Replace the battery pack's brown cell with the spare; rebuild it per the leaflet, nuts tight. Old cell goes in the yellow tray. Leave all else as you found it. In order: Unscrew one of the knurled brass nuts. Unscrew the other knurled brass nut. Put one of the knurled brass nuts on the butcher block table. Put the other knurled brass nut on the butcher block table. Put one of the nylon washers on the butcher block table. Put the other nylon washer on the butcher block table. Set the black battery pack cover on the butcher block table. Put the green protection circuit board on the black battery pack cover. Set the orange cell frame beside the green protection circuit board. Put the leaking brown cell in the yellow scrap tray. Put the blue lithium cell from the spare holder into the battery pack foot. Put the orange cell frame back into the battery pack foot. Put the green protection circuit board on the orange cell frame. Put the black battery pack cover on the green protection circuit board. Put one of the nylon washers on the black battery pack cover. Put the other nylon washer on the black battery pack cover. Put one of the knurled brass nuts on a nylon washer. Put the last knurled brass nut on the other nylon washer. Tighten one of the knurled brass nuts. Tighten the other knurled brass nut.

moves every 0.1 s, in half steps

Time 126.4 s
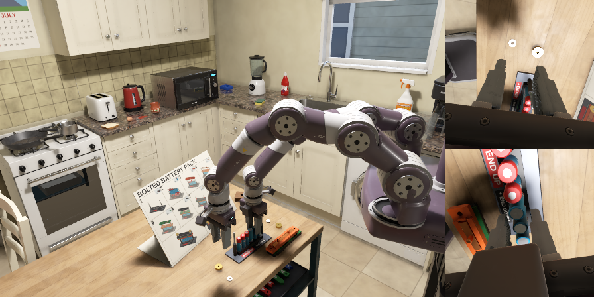C524 R518693495500600501430500572029e571590498 L489671451500600500430500572036e538565437

R526434503
R550432504500500500505
R572444506
R586468507500500498504
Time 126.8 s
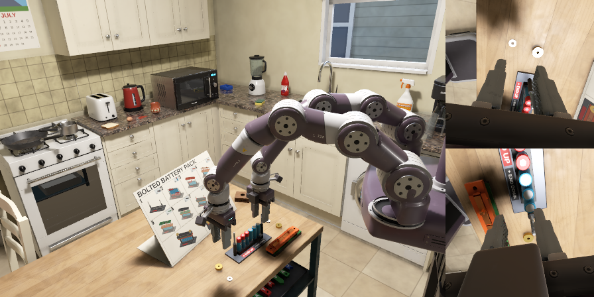C524 R527680495499600500431499572037e576573498 L489671451500600500430500572036e538565437

R588502507
R586534507500500498503
R582556507
R574564508
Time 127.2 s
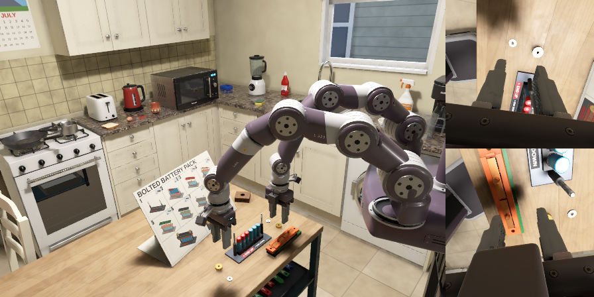C524 R544686497500600500431500572044e579568499 L489671451500600500430500572036e538565437

R558554506
R542538503
R524518501
R512506500500500500503
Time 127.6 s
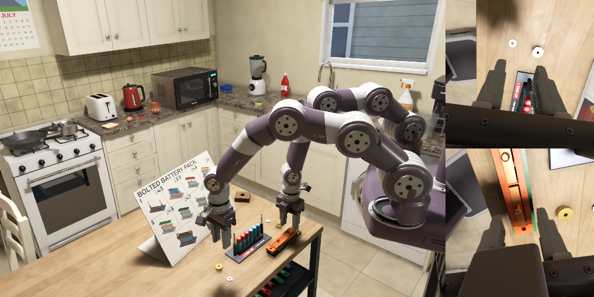C524 R553695497500600500431500572044e578573499 L489671451500600500430500572036e538565437

hold
hold
R502498502
hold
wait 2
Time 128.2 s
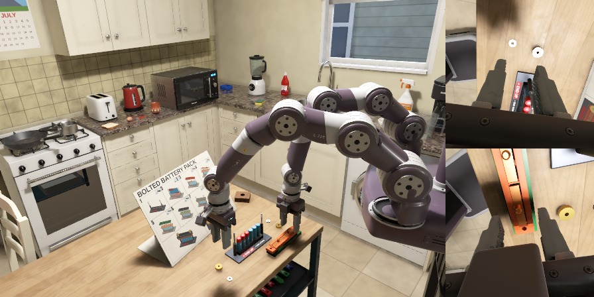C524 R553695497500600500431500572047e578573499 L489671451500600500430500572036e538565437

R502514500
R502530500500498500500
R502536500
R500532500
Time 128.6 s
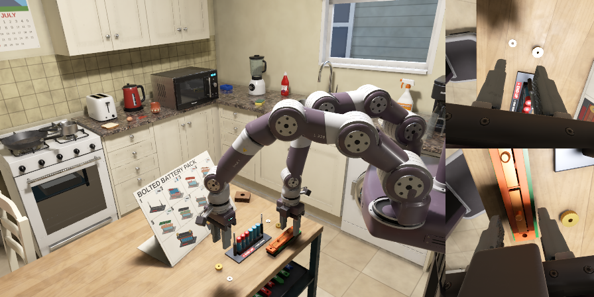C524 R553700497500600500430500571047e577578499 L489671451500600500430500572036e538565437

R502522500
R502512502
R504504502
hold
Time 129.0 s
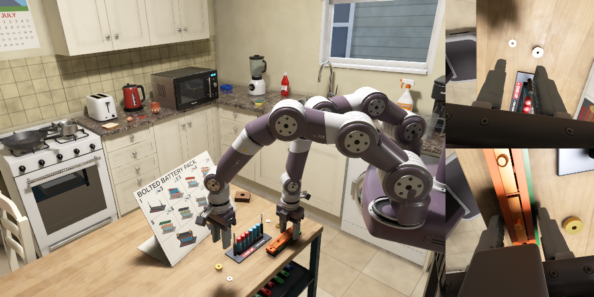C524 R553704497500600500430500571047e576581499 L489671451500600500430500572036e538565437

R502498500
R502498500500500500478
hold
hold
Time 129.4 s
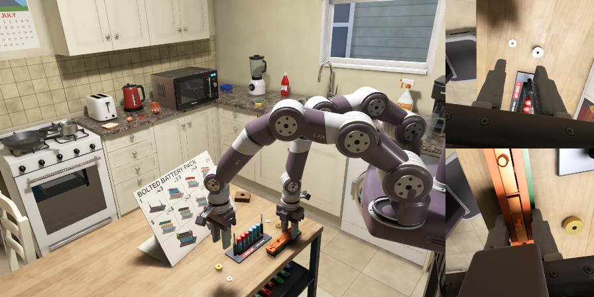C524 R553704497500600500430500571032e576581499 L489671451500600500430500572036e538565437

hold
hold
R502498500500500500492
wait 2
R502482502
R498466500
R474452493
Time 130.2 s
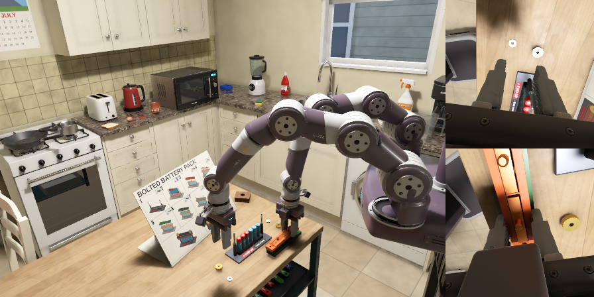C524 R552700497500600500430500571032e577578498 L489671451500600500430500572036e538565437

R448442486
R431434482
R427430482498502500500
R429434482
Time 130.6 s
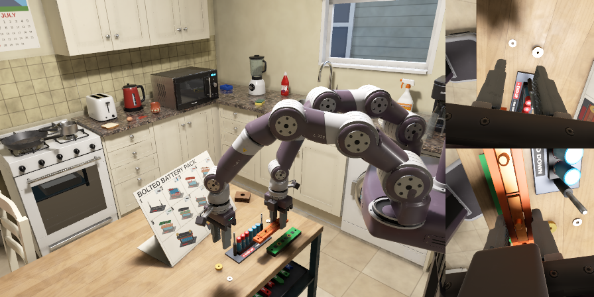C524 R539687494501600500430501572032e577572497 L489671450500600500430500572036e538565437

R433444482
R448460486
R464474491
R482488497500500502500
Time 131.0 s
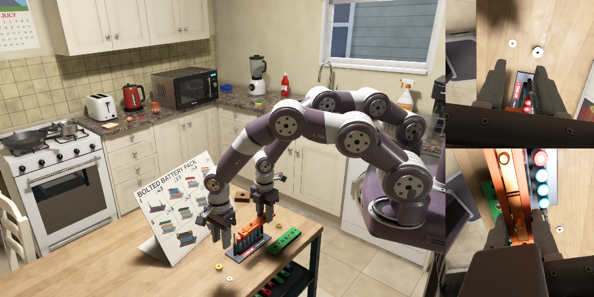C524 R528679491501600500431501572032e576572496 L489671451500600500430500572036e538565437

hold
R504498500
hold
hold
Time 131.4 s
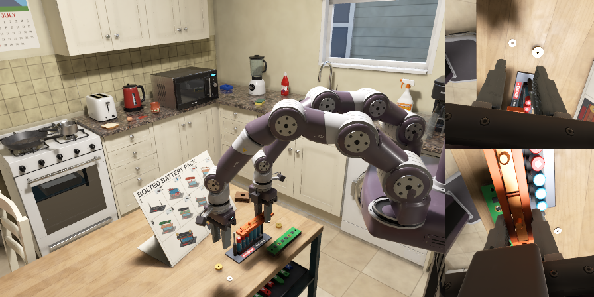C524 R527678490500600500431500572032e576572495 L489671451500600500430500572036e538565437

hold
R492500510
R483500521
R477502527
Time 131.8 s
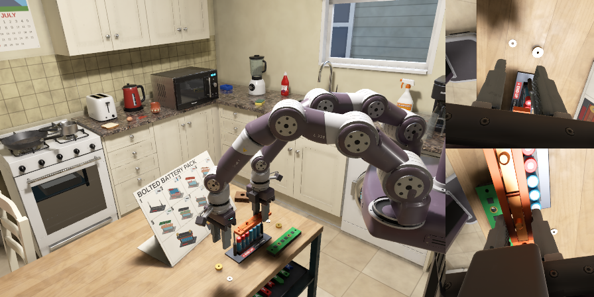C524 R524678493501600500431501572032e575574497 L489671450500600500430500572036e538565437

R475502527500502502500
R485504521
R492504512
R498502504
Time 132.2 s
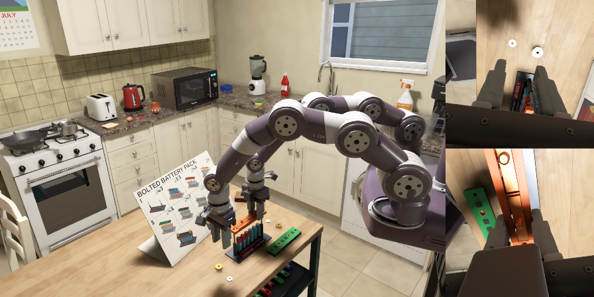C524 R520680497500600500431500573032e574577499 L489671451500600500430500572036e538565437

hold
hold
hold
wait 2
R504502500
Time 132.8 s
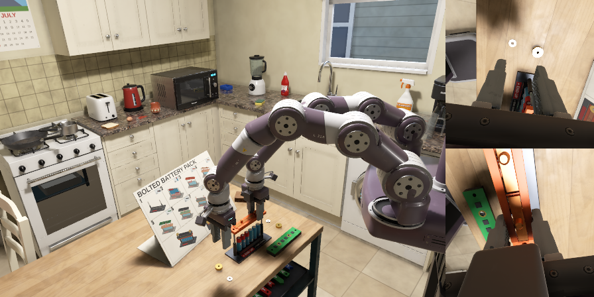C524 R520680497500600500431500573032e573578499 L489671451500600500430500572036e538565437

R504508500
R502510502
R502508502
R502508500
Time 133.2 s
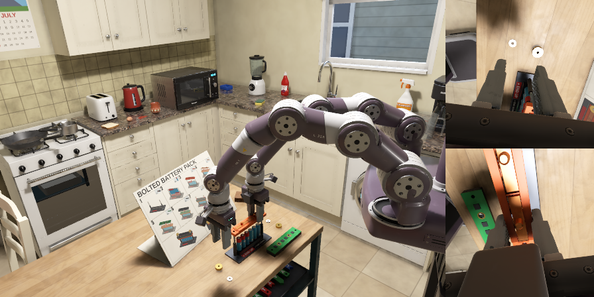C524 R520682497500600500431500573032e573580499 L489671451500600500430500572036e538565437

R502508500
R502508502
R504508502
R504510500
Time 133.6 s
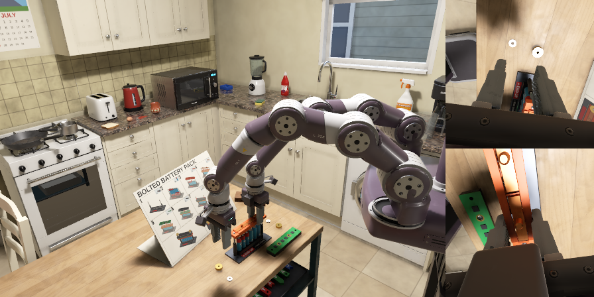C524 R520685497500600500431500573032e573581499 L489671451500600500430500572036e538565437

R502508500
R502508500
R504508502
R504510502
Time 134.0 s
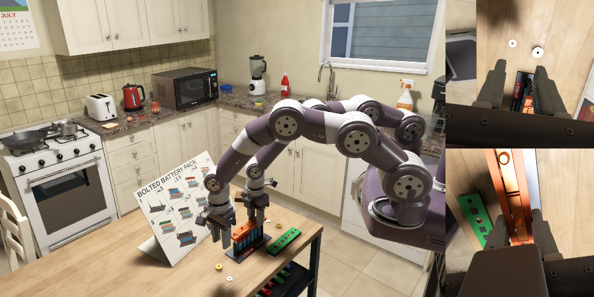C524 R520687497500600500431500573032e572583499 L489671451500600500430500572036e538565437

R502508502
R502508500
R502508500
R504510500
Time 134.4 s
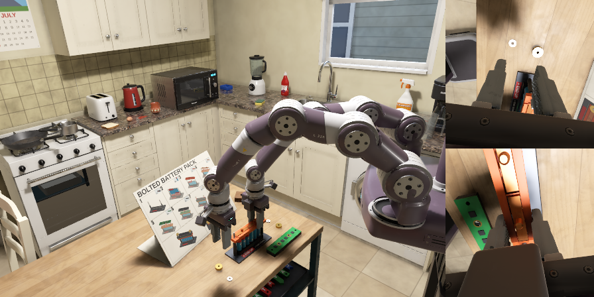C524 R520690497500600500431500573032e572585499 L489671451500600500430500572036e538565437

R504508502
R504508502
R502508500
R502508500
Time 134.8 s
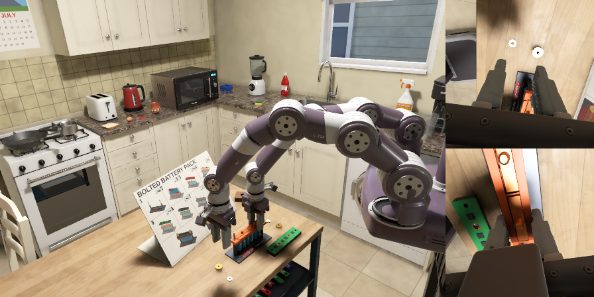C524 R520692497500600500431500573032e571587499 L489671451500600500430500572036e538565437

R502508500
hold
R502498500
R504498502
hold
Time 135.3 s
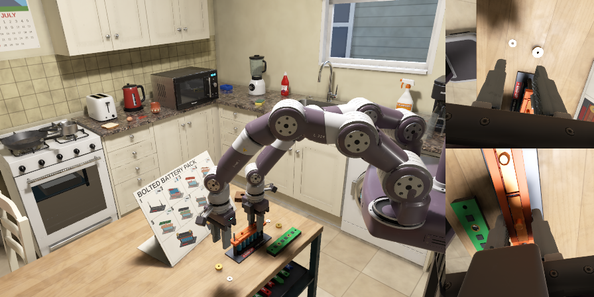C524 R520693497500600500431500573032e571588499 L489671451500600500430500572036e538565437

hold
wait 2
R502498500500500500511
hold
hold
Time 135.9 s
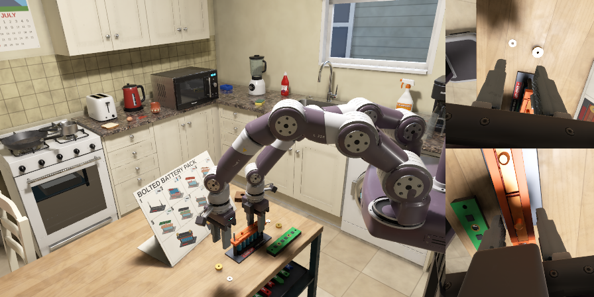C524 R520693497500600500431500573043e571588499 L489671451500600500430500572036e538565437

hold
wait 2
R504470502
R504442502500500500503
R502428500
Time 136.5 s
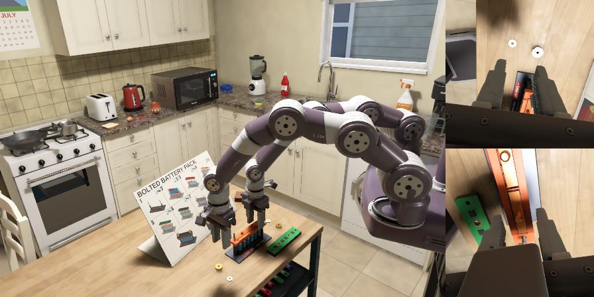C524 R520687497500600500431500573046e572583499 L489671451500600500430500572036e538565437

R512432500500500500504
R564456504500498500500
R616488510
R622524510
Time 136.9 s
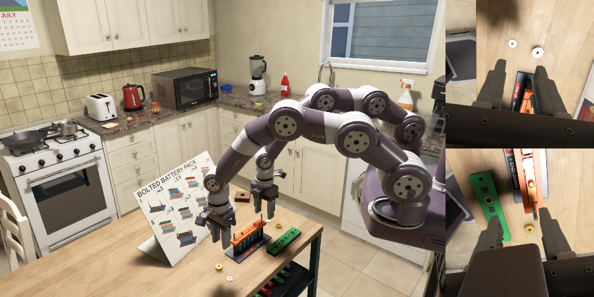C524 R532679497500600500430500572050e578568499 L489671450500600500430500572036e538565437

R598556509500500498505
R578578507
R566584506
R554572504500498500500
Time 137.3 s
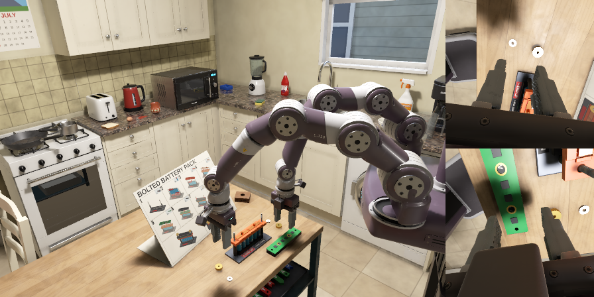C524 R549693499500600500430500572055e578573500 L489671451500600500430500572036e538566437

R540550503
R524524501
hold
hold
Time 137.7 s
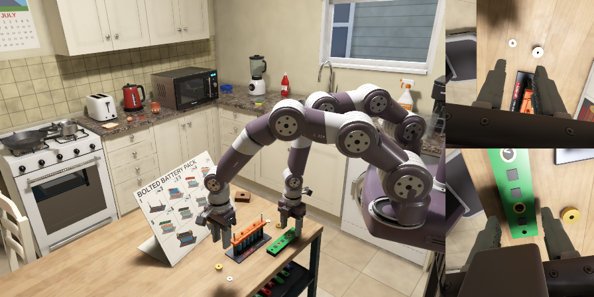C524 R555700499500600500430500571055e577577500 L489671451500600500430500572036e538565437

hold
hold
hold
R502514502
R502526502502502500500
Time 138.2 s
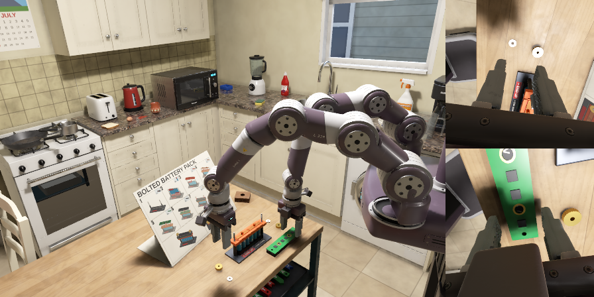C524 R555703499500600500430500571055e577578500 L489671451500600500430500572036e538565437

R500524502
R500514500
hold
hold
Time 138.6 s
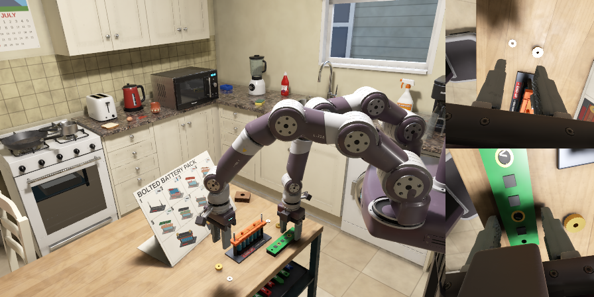C524 R554705499500600501430500572055e576582500 L489671451500600500430500572036e538565437

hold
R504498502500500500482
hold
hold
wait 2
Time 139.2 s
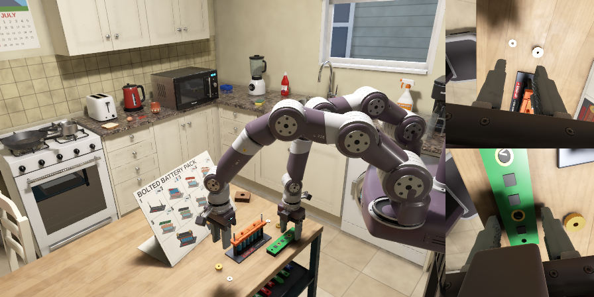C524 R554705499501600501430500572044e576582500 L489671451500600500430500572036e538565437

hold
hold
hold
R502498500498500502494
hold
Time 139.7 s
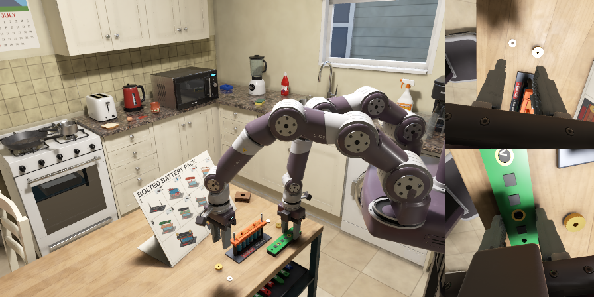C524 R554705499500600500430500572042e576582500 L489671451500600500430500572036e538565437

R502500500500500500500
hold
hold
hold
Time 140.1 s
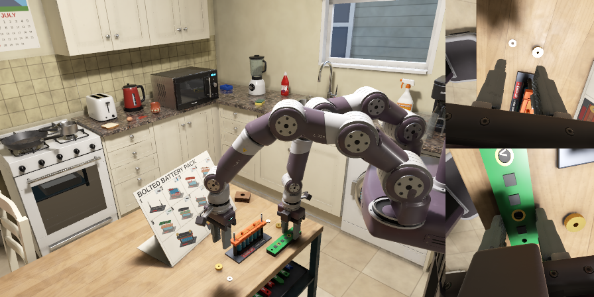C524 R554705499500600501431500572042e576582500 L489671451500600500430500572036e538565437

R502480500
R498460500
R474440491
R447430482
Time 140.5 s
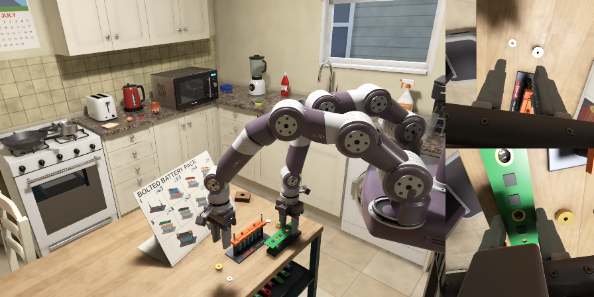C524 R550696498500600500431500572042e578576499 L489671451500600500430500572036e538565437

R433424476
R433426476
R431438476
R429452474
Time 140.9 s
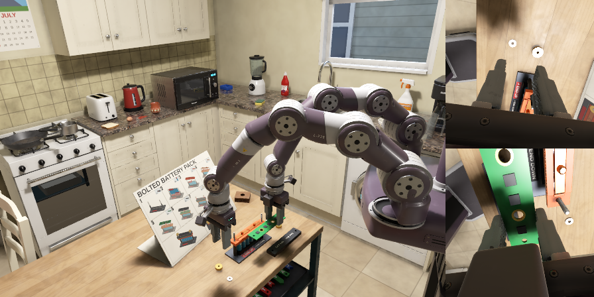C524 R536682493501600501431500572042e578570496 L489671450500600500430500572036e538565437

R439466478
R456478485
R480490493
R496496498
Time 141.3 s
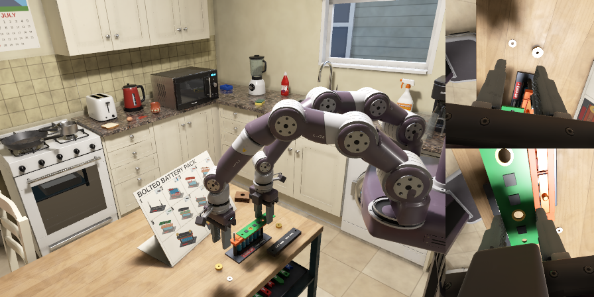C524 R527678490501600501431500572042e576572495 L489671451500600500430500572036e538565437

hold
hold
R492500510
R481502523500502500500
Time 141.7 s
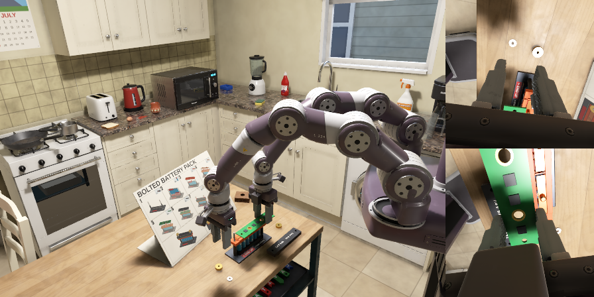C524 R526679491500600500431500572042e576573495 L489671450500600500430500572036e538565437

R473502531
R473502533
R481504523
R490506512500502502500
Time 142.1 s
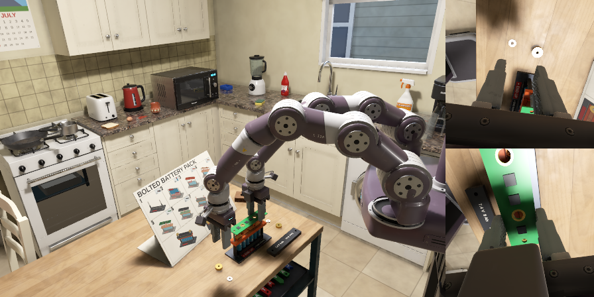C524 R521680496501600500431500573042e574577499 L489671451500600500430500572036e538565437

hold
R502500502
hold
hold
hold
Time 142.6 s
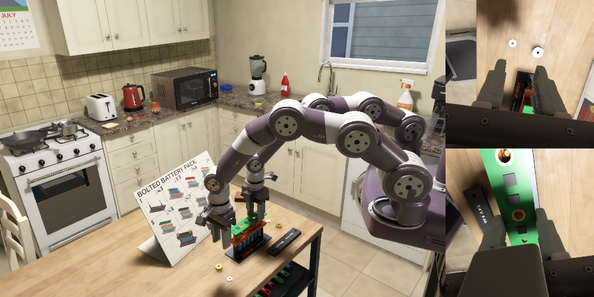C524 R520680497500600500432500573042e574578499 L489671451500600500430500572036e538565437

hold
R504500500
R504504500
R504508502
R502508502
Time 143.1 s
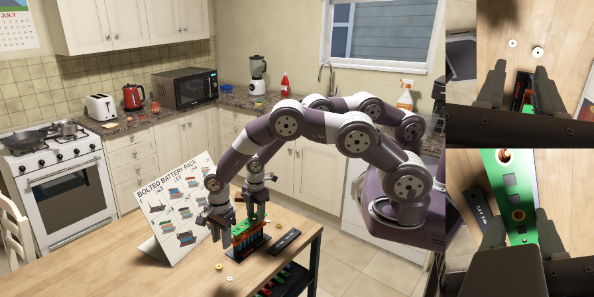C524 R520682497500600501432500573042e573579499 L489671451500600500430500572036e538565437

R502508502
R502508500
R504510500
R504510500
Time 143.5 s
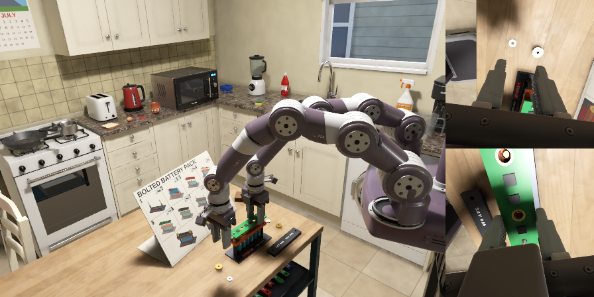C524 R520684497500600500432500573042e573581499 L489671451500600500430500572036e538565437

R502510502
R502508502
R502508500
R502508500
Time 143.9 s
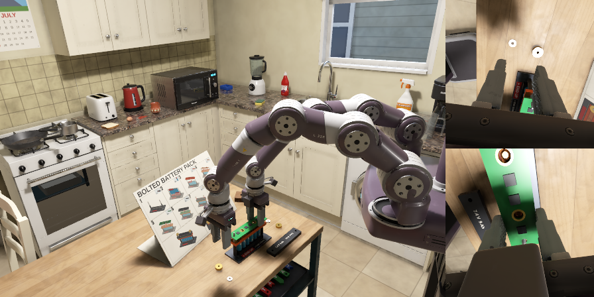C524 R520686497500600500432500573042e572583499 L489671451500600500430500572036e538565437

R504508502
R504508502
R504510502
R502510500
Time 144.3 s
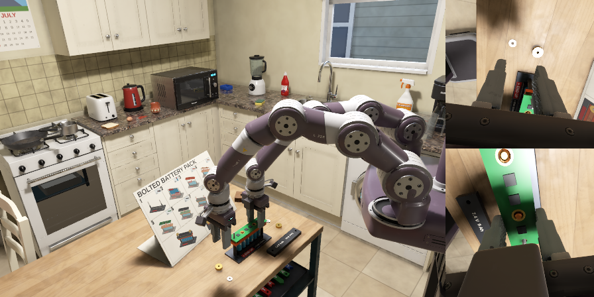C524 R520689497500600500432500573042e572585499 L489671451500600500430500572036e538565437

R502508500
hold
R504498502
hold
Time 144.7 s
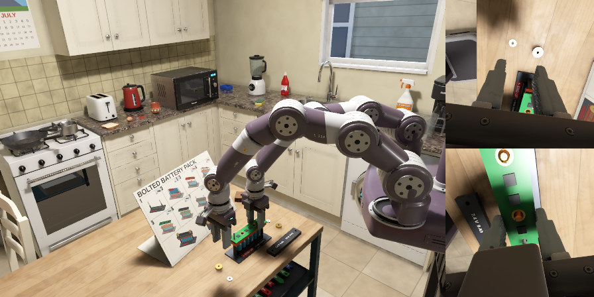C524 R520689497500600501432500573042e572585499 L489671451500600500430500572036e538565437

R502498500
hold
hold
hold
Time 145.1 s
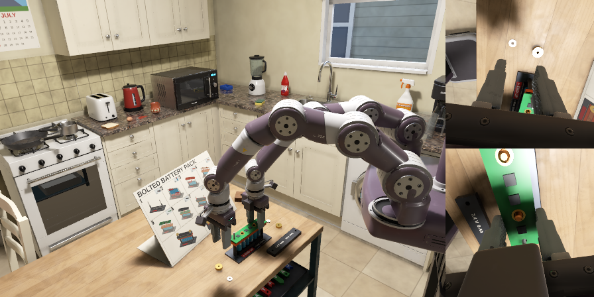C524 R520689497500600501432500573042e572585499 L489671451500600500430500572036e538565437

R504498502498500500512
hold
hold
R502498500
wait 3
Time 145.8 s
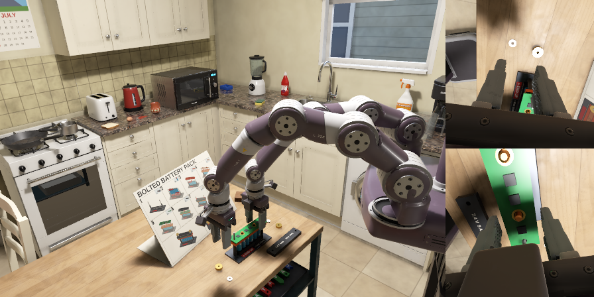C524 R520689497500600500432500573054e572585499 L489671451500600500430500572036e538565437

R504474502
R508450502
R532440503
R562450504500498500500
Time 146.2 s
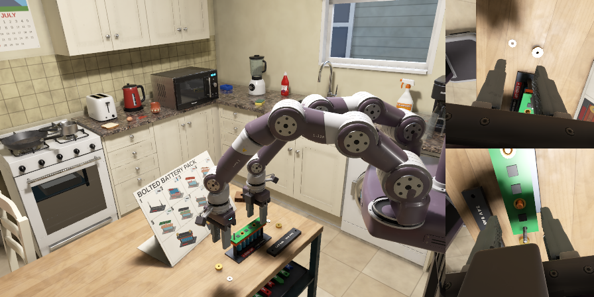C524 R523682497500600500432500573054e574577499 L489671451500600500430500572036e538565437

R584472505
R594502507
R588538507
R576566508500498498500
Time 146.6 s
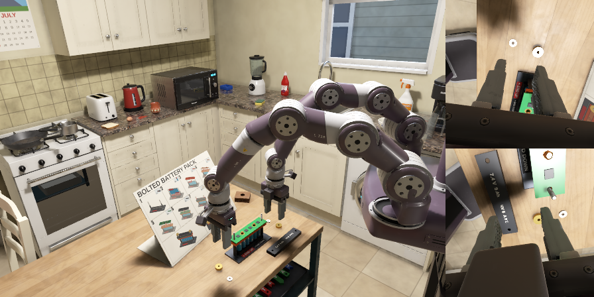C524 R540682498500600500431500572054e580567500 L489671451500600500430500572036e538565437

R566582506
R560584504
R550570504
R538548503
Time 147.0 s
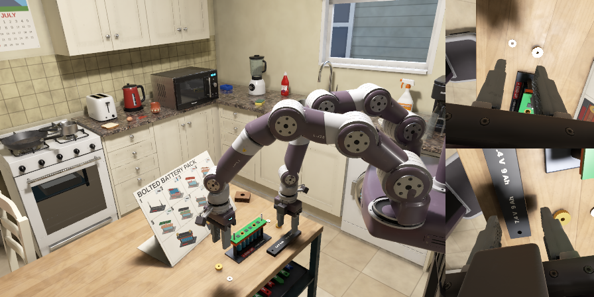C524 R552699499501600500430501572054e578577500 L489671451500600500430500572036e538565437

R520524501
hold
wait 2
R502498502
R502500502
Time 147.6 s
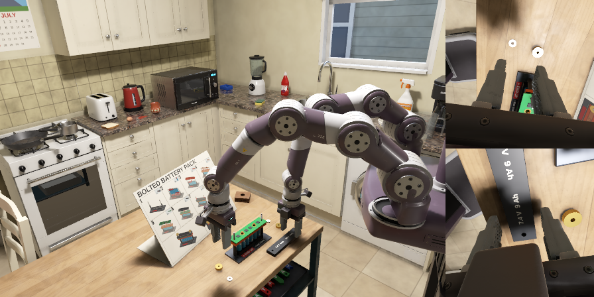C524 R554702499500600500430501572054e577579500 L489671451500600500430500572036e538565437

R504510502
R504518500
R504522500502500502500
R502520500
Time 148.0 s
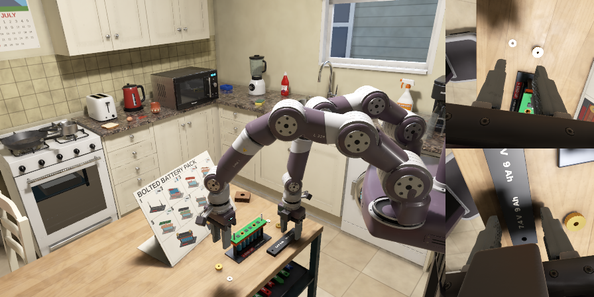C524 R554705499500600500430500572054e577582500 L489671451500600500430500572036e538565437

R502516500
R502510500
R502504502
hold
